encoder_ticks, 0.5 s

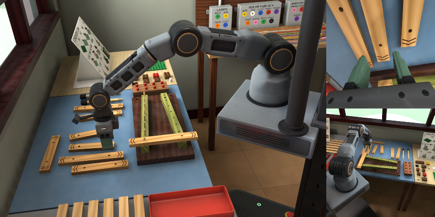R joints -38 68 58 0 54 2, 530 364 81, -1 0 -100, 58 -81 0, 46. Torso joints 573. Base. Camera -173 1102 805, 45 -73 -52, -86 -50 -5
1619,2823,2712,2049,2660,2073,46,573,0,0,2048

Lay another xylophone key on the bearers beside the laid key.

1620,2976,2485,2049,2729,2071,46,573,0,0,2048
